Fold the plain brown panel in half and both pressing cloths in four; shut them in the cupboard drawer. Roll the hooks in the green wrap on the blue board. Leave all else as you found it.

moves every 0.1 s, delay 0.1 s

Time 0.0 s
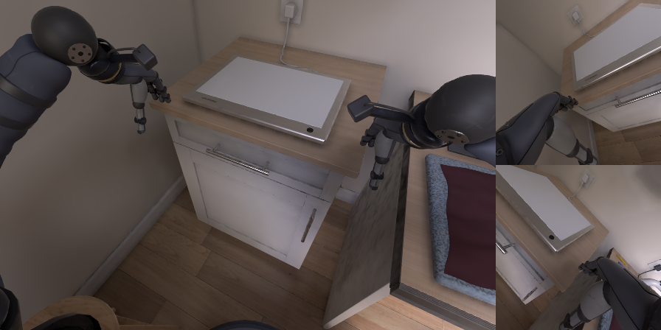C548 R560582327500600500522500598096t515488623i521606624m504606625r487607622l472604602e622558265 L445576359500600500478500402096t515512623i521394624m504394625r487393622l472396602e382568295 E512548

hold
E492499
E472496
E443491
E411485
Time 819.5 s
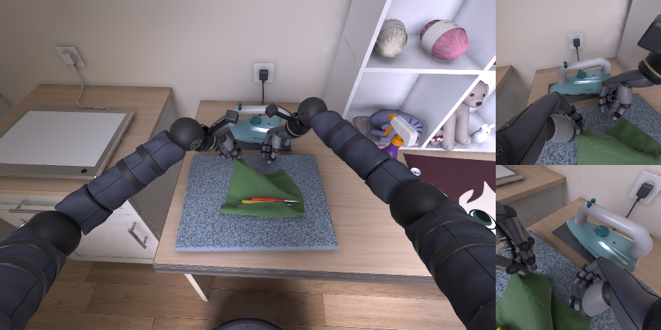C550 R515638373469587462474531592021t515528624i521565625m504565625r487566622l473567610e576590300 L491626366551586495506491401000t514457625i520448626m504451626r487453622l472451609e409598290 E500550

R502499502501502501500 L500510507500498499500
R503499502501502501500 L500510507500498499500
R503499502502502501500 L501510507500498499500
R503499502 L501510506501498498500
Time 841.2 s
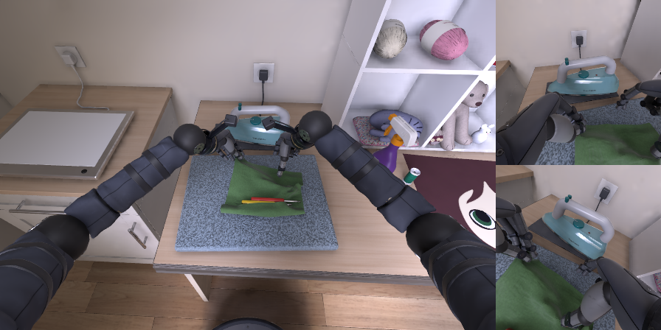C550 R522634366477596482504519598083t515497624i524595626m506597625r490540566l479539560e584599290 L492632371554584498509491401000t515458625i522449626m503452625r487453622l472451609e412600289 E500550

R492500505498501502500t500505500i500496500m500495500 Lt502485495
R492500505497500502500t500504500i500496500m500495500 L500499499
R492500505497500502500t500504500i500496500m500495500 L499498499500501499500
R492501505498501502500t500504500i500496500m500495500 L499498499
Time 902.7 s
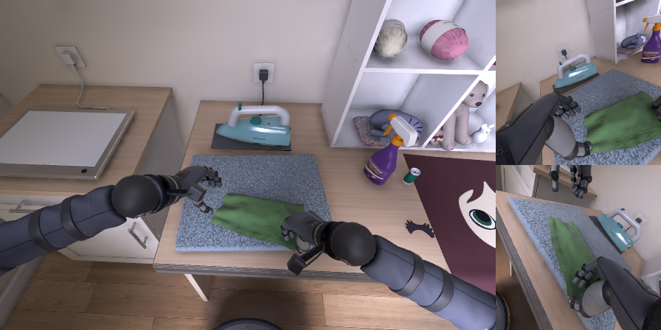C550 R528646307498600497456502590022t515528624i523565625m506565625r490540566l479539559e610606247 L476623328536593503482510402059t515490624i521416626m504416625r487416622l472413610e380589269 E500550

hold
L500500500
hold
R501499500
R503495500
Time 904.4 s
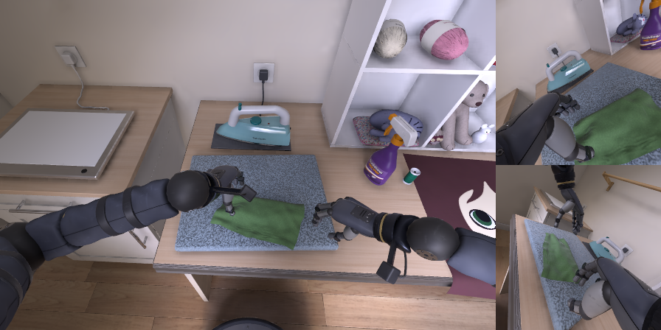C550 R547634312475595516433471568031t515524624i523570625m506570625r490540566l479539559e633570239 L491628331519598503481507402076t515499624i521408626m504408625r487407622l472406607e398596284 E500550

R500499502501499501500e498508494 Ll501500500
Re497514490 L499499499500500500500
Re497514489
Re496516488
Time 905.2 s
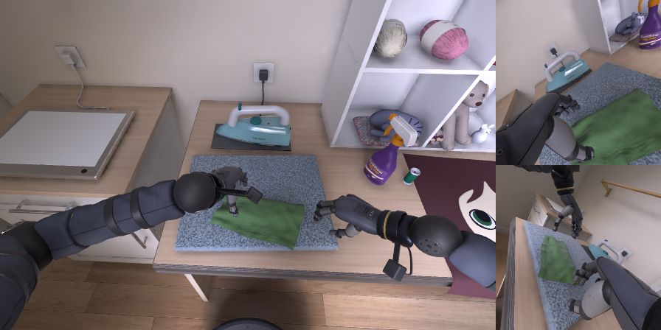C550 R548634313472595517433468567031t515524624i523570625m506570625r490540566l479539559e631579232 L492629331519598503481507402076t515499624i521408626m504407625r487407622l473406607e401597284 E500550

R502500502502498502500t500499500i500501500m500501500e490519487 L505502500500500501500t500501500i500499500m500499500r500499500l500499500
R507500508504493504500e497505498 L513506500501500502500
R510499513506489506500t500498500i500502500m500501500e500501505 L520509500501500504500t500501500i500498500m500499500r500499500l500499500
R512498515508488507500e495509504 L522510501501500505500t500501500l500499500
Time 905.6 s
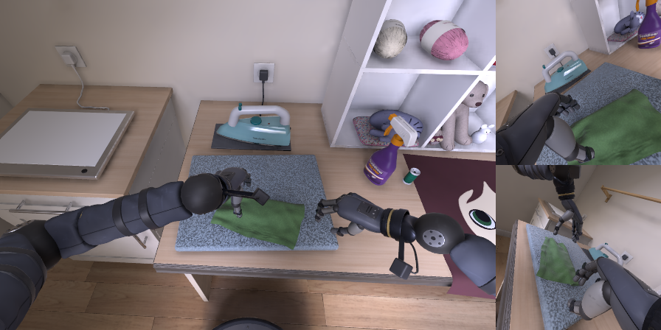C550 R550634315468593519430463561032t515523624i524571625m506571625r490540566l479539559e627586228 L496630331517599504480507402078t515500624i521407626m504407625r487406622l473405607e404598286 E500550

R511498515508488508500m500501500e489520501 L522509501501501504500t500501500i500498500m500498500r500498500
R510497514508488508500i500501500m500501500 L522509500501501504500t500501500
R509497514508487508500t501498500i500501500m500502500 L521509500501500504500t500502500i500498500l500498499
R510498514508487507500i500501500 L522510500500500504500
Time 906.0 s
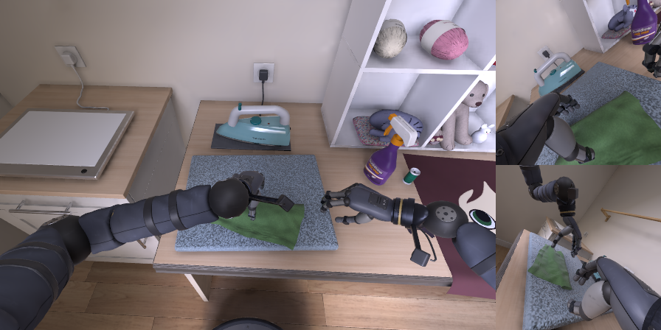C550 R554633321454586522426449543035t515522624i524572625m506572626r490540566l479539559e623593230 L505634331510599505479507402081t515501624i521405626m504405625r487404622l472404607e415601290 E500550

R507500514508488508500i500501500 L517509501500500503500m500499500r500499500
R503504514507489509500t500499500 L508508501
R498507513506490510500 L501508501499500501500t500501500i500499500m500498500r500498500l500499500
R497508513506490510500 L499507501498500500500
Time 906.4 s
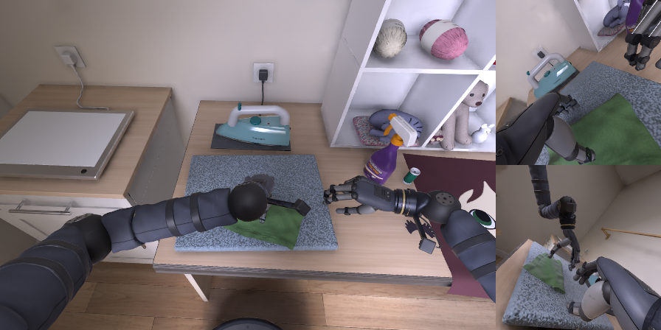C550 R556633327439576522427435523038t515520624i524573625m506573626r490540566l479539559e615603236 L510638332506600505479506402084t515503624i521404626m504404625r487404622l472403606e422603291 E500550

R497509514507490510500i500501500m500501500 L500507500498500500500t500501500
R498509515507490510500 L500507500498500500500
R498509514506490509500 L501507501498500500500t500501500i500499500m501499500r500499500l500498499
R498509514506490509500 L500507501e501498502
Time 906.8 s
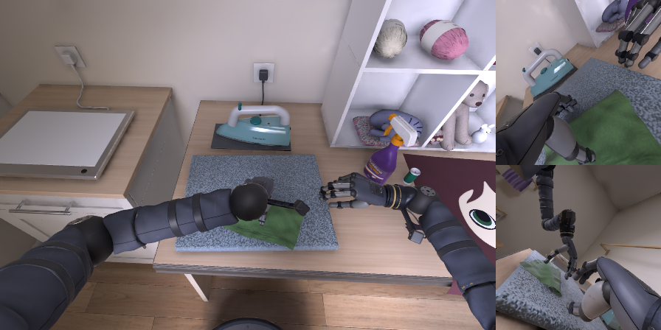C550 R554637334424562518437422504039t515520624i524574625m506574626r490540566l479539559e604611252 L510642332506600501479503402086t515504624i522402626m504403625r487402622l473403606e423604290 E500550

R497507511505493508500 L500505500499500500500m500499500e500498502
R498503506502497504500
L500500500
hold
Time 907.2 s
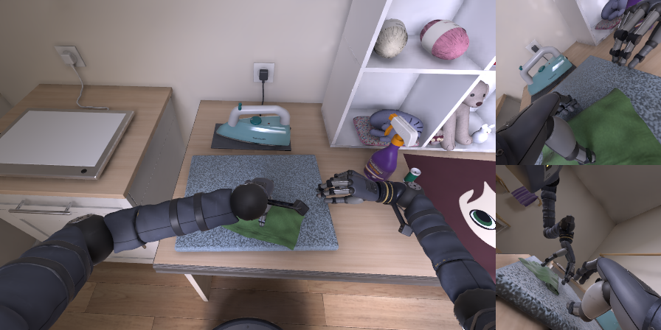C550 R553638337418556515443418496039t515520624i524574625m506574626r490540566l479539559e599612259 L511643332506600500479502402088t514505624i522402626m504402625r487402622l473402606e423603291 E500550

hold
L500503500499500501500t501499500i499501500m500501500l499500500
L500505501497500501500i499500500m501500500r500501499
L500506501497500501500t500494501i500502500m500501500
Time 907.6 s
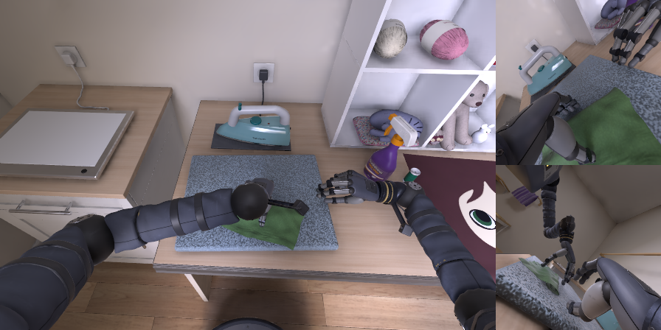C550 R553638337419556515443418496039t515520624i524574625m506574626r490540566l479539559e599611259 L511644332505600499479500402087t515504624i521402626m504402625r487402622l472403606e423603291 E500550

L500505501498500500500t500496500i500503500m500504500r500503500l500502501
L500504500499500500500i500504500r500504500
Lt500498500i500501500m500501500r500505500l500503501
L500501499t500492500i500503500m500502500r500505500l500503501
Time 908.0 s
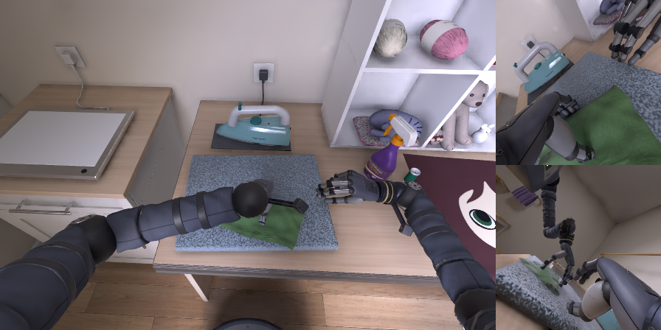C550 R553638337419556515443418497039t515520624i524574625m506574626r490540566l479539559e599611259 L511646332505600497479498402079t515500624i521406626m504405625r487406621l472405607e424604291 E500550

Lt500491500i500503500m500503500r500504500l500503501
Lt500490500i500505500m500504500r500503500
L499501499i500504500m500505500r500504500l500503501
Lt500492500i500506500m500507500r500505500l500504501
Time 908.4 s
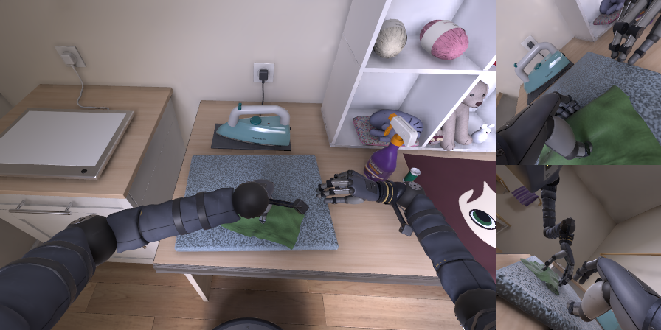C550 R553638337419556515443418497039t515520624i524574625m506574626r490540566l479539559e599611259 L511646332505600497479498402065t515489625i521411626m504407625r487411621l472409609e424604291 E500550

Lt500496500r500505500l500505501
Lt500492499i500506500m500507500r500505500l500505500
Lt500492499i500506500m500507500r500505500l500505500
Lt500492499i500506500m500507500r500505500l500504500
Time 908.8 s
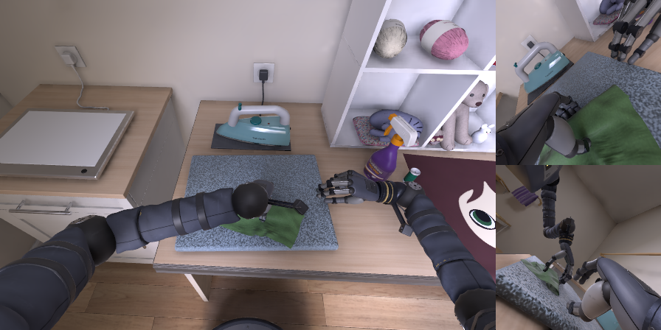C550 R553638337419556515443418497039t515520624i524574625m506574626r490540566l479539559e599611259 L511646332505600497479498402054t515484624i521416626m504413625r487416621l472416609e424604291 E500550

Lt500493499i500506499m500506500r500506500l500504500
Lt500495499r500506500l500504500
Lt500496500i500504500r500506500l500503500
Lt500497500i500503500r500506500l500502500
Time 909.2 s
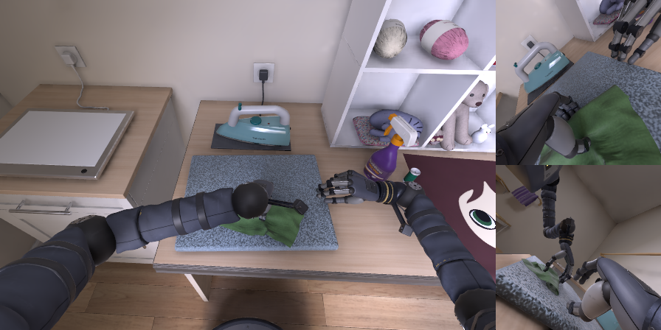C550 R553638337419556515443418497039t515520624i524574625m506574626r490540566l479539559e599611259 L510646332504600497479498402050t515484624i521419625m504420625r487419622l472421609e424604291 E500550

Lt500497500i500502500
Lt500497500r500501500l500501500
hold
Lt499497500
Lt499498500l500499500
